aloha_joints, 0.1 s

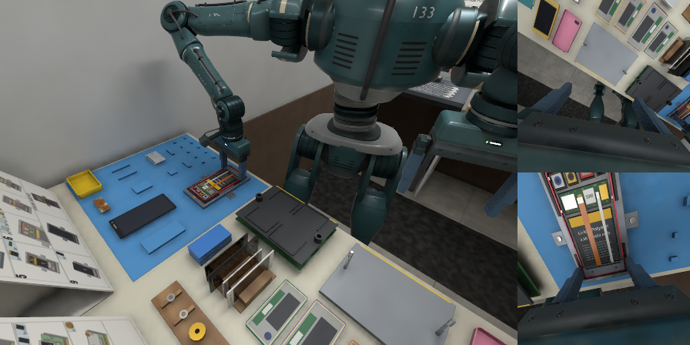R joints 72 86 -125 137 45 -59 86, 201 -319 31, 0 -1 -100, -35 -94 0, 75. L joints 86 45 -76 118 -87 101 -106, 386 158 272, 0 0 -100, 0 -100 0, 110. Torso joints 458. Base. Camera 763 -2 532, -73 -29 -62, -40 92 3
[1.506, 0.783, -1.329, 2.067, -1.518, 1.765, -1.858, 1.00, 1.255, 1.495, -2.179, 2.394, 0.783, -1.023, 1.501, 0.68, 0.458, 0.000, 0.000, 0.000]

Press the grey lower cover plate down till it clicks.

[1.506, 0.784, -1.328, 2.067, -1.518, 1.765, -1.858, 1.00, 1.258, 1.501, -2.176, 2.399, 0.789, -1.028, 1.497, 0.78, 0.458, 0.000, 0.000, 0.000]
